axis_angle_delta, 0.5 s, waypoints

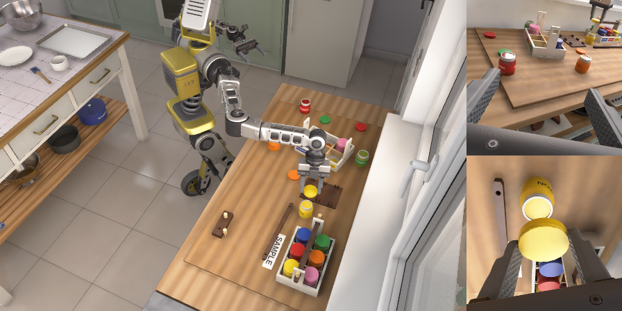R 78 -761 156, -19 -22 -96, 77 -64 -1, 50. L 335 7 204, 3 -99 -17, -100 -3 0, 90. Base. Camera -582 -1406 1328, 32 59 -74, 86 -51 -4

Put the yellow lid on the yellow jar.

right position: -0.2 0.0 -1.4; rotation: 0.00 -0.07 -1.00 2.3; gripper: 4.0
left position: 0.0 0.0 0.0; gripper: 9.1
base: 0.0 0.0 0.0
